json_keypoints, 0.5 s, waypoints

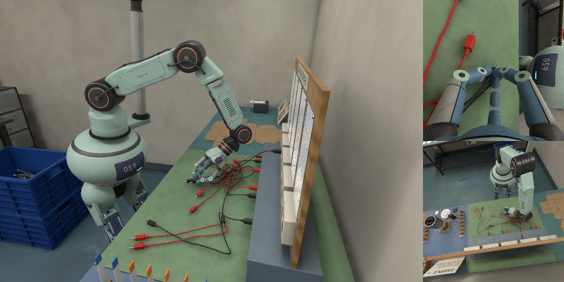R 348 91 36, -40 -65 -65, -90 18 39, 6, tips 0 -12 146, 5 3 143, -10 10 147. Base. Camera 860 -543 556, -52 75 -40, 82 57 -1
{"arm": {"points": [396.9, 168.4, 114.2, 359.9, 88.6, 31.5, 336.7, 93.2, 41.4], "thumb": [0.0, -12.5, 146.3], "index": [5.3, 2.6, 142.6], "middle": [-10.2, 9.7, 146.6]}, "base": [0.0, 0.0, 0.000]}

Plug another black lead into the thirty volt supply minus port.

{"arm": {"points": [374.4, 188.3, 129.1, 357.4, 98.7, 50.5, 339.0, 97.5, 58.4], "thumb": [0.0, 1.5, 138.4], "index": [-5.8, -3.5, 135.6], "middle": [6.9, -4.3, 134.6]}, "base": [-0.6, 0.2, 0.000]}
